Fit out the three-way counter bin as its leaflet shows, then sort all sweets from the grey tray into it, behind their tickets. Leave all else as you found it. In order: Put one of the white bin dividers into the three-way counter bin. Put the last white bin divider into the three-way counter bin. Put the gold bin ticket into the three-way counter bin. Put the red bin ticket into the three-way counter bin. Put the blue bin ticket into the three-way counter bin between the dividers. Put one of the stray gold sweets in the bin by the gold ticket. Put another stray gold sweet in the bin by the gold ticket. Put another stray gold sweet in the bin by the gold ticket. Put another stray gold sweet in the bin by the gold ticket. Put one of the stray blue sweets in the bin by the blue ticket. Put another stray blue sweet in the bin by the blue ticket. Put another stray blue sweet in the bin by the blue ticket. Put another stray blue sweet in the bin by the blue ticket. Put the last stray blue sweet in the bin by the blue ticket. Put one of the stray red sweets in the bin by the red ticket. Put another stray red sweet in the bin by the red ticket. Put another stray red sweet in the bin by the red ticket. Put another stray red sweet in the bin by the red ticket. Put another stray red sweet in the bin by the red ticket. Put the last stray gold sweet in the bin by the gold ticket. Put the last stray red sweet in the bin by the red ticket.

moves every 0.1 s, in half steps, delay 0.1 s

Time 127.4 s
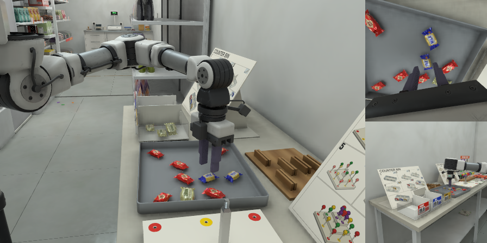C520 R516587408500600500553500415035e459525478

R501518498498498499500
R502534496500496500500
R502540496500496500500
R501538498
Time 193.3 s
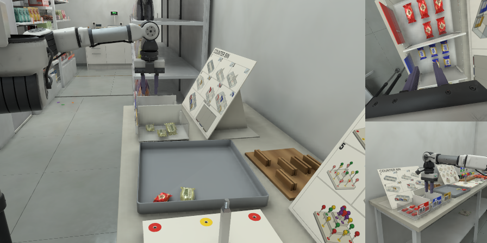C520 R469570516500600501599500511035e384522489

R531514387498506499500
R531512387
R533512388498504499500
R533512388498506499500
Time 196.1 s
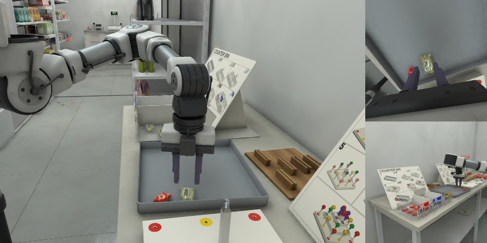C520 R502587391500600500600500493035e464518473

hold
hold
hold
R501504503
R503516503498498499500
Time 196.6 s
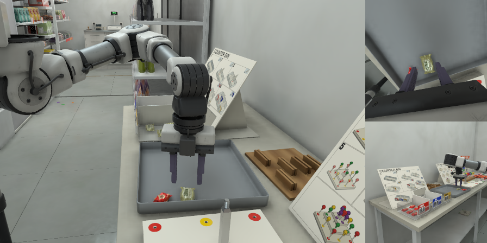C520 R502587391500600500600500493046e464518472

R505532504498496499500
R504540502498496499500
R500538500
R498522499
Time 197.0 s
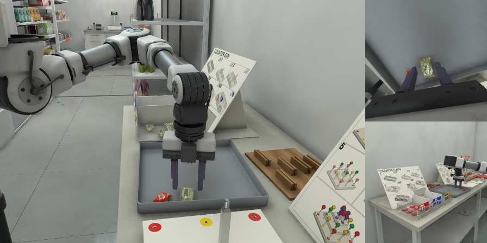C520 R503594392500600499600500495046e464521473

R500508500
hold
hold
R500500500500500500485
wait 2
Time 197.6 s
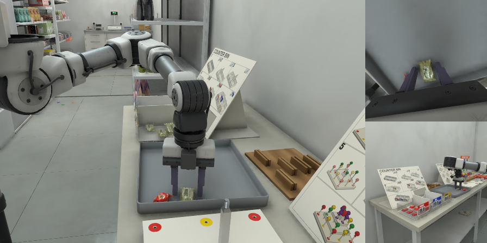C520 R503596392500600499600500495046e464522473

hold
hold
hold
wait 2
R499478502
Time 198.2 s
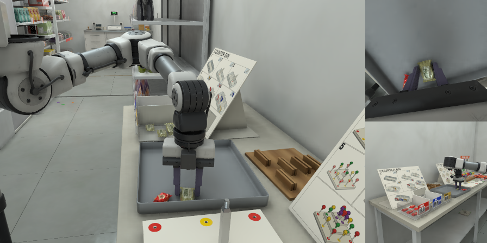C520 R503596392500600499600500495035e464522473

R498454510
R488446536500498500500
R479452567500496500500
R472466593500494500500
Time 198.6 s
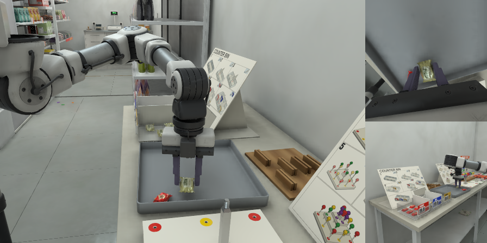C520 R501587397501600499600499496035e456517478

R469480604502492501500
R467488608501492503500e388506549
R466488610501492503500e385510542
R466488610500494500500
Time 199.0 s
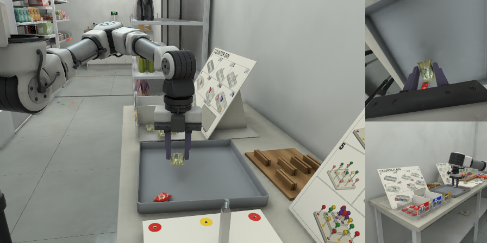C520 R495583419500600499600500501035e432518488

R467486608502494501500
R467488608502492501500
R467488608502492501500
R466488610500494500500
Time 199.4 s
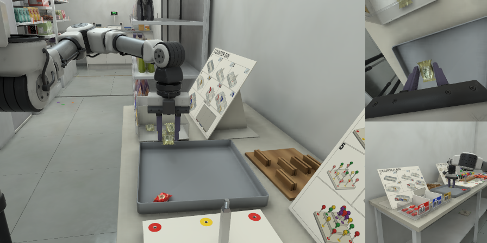C520 R488580442500600500600500506035e410519492

R466486610500494500500
R466486610502492501500
R467488608502492501500
R469496609502494501500
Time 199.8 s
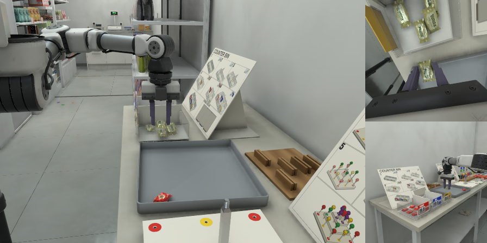C520 R481577465500600500599500511035e393520491

R468508606500494500500
R474536587500494500500
R480562563502494501500
R490568537
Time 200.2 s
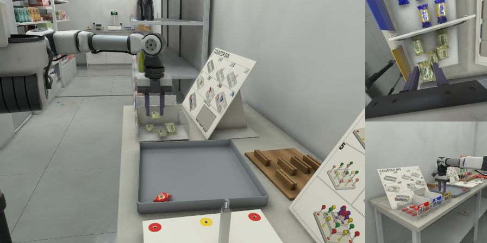C520 R475581485500600499599500516035e384525489

R495554515
R499530502
R500510500
hold
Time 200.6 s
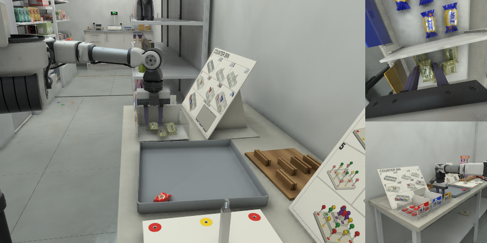C520 R474591488500600501599500517035e384528490

hold
R501500498500500500510
R501500498500500500506
hold
hold
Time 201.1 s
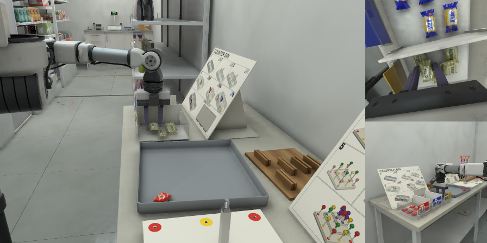C520 R474591488500600501599500517035e384528490

hold
hold
R500488500
R499468497
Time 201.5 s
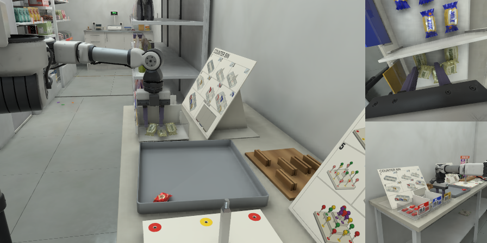C520 R474591488500600500599500517041e384528490

R502446481500504500500
R505432459500510500500
R511442431500514500500
R513468407500518500500
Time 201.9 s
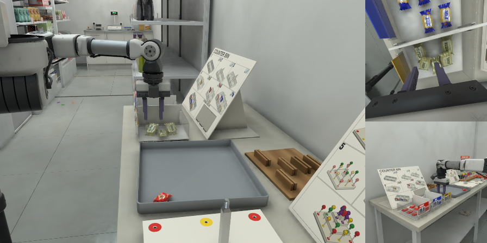C520 R475579482500600501599500512041e385522489

R515492393498520499500
R516504387497522501500
R516508387499522502500
R515510388500522500500
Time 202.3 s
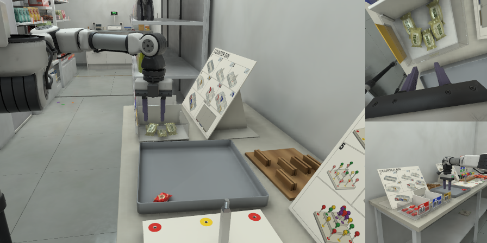C520 R478578460500600500600500497041e395519491

R515510388498522499500
R515510388498522499500
R517510389498522499500
R517510389498522499500
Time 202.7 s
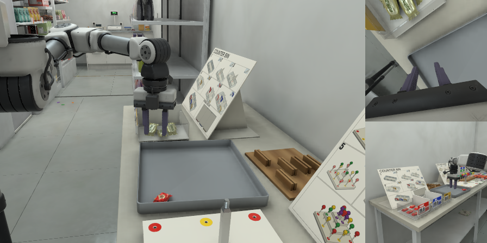C520 R481580436500600501598500481041e412518492

R515510388500522500500
R515510388500522500500
R516510387497524501500
R515510388497522501500
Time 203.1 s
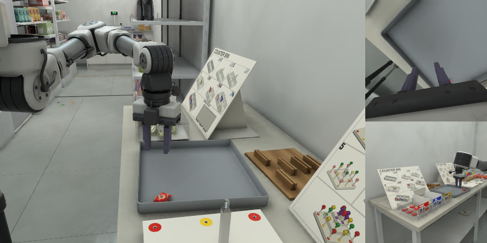C520 R484582413500600500594500466041e437516486

R516508391498522499500
R516508395498520499500
R512514414500518500500
R508522442500512500500
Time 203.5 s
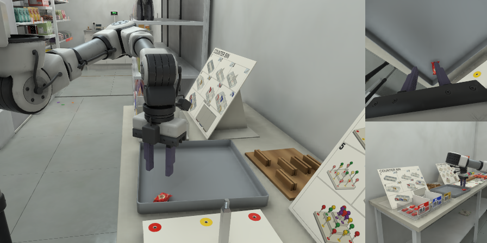C520 R487584390500600500588500452041e460515474

R504522471
R502512490498502499500
hold
hold
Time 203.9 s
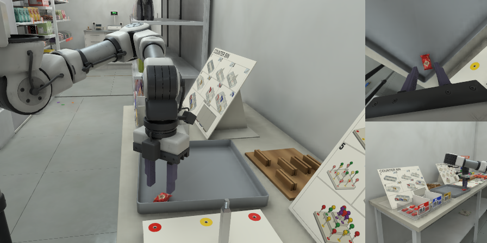C520 R488587385500600500586500448041e465517471

R501516498500500500497
R502532496
R501540498
R500536500
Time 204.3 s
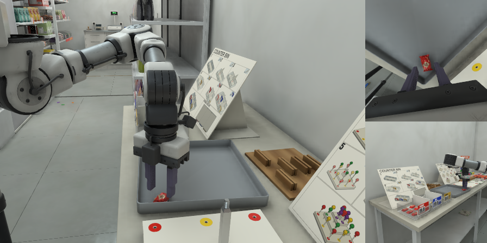C520 R488592384500600500585500448038e466519471

R500522500
R500508500
hold
hold
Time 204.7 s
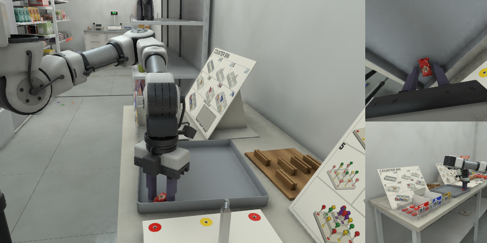C520 R488595384500600500586500448038e467520471

hold
hold
R500500500500500500486
hold
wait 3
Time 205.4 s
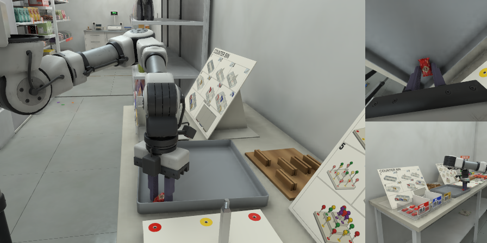C520 R488595384500600500586500448027e467520471

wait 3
R499478502e494496504
R499454506
R496432523501496498500
R494424543500494500500
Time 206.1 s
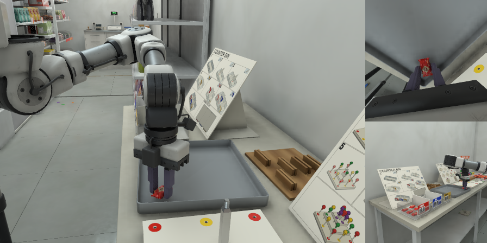C520 R488587386500600500586500449027e463517473

R488436571500490500500
R482456593500488500500
R479476605500486500500
R480488607501486503500
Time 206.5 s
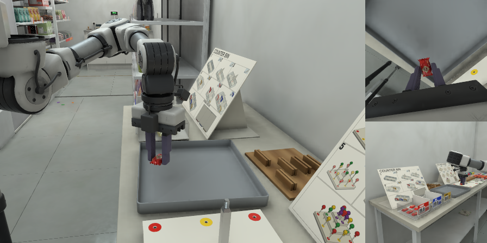C520 R485577404501600499590499456027e442514484

R482494608501486503500
R481494610502486501500
R480494609500486500500
R480494609502486501500
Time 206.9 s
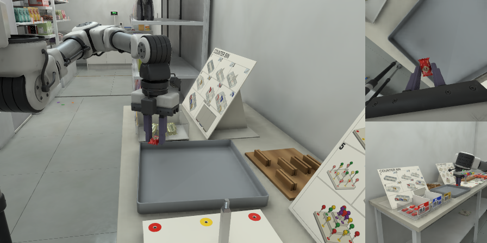C520 R481575427500600499594500465027e417518491

R480494609502486501500
R481494610502486501500
R481494610500486500500
R480494609500486500500
